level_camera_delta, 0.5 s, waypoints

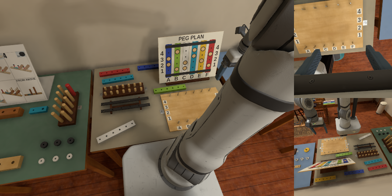R 339 435 400, 0 100 0, 99 0 14, 91. Base. Camera 675, 0 83 55, 100 0 0

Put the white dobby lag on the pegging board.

R309556469500550501451
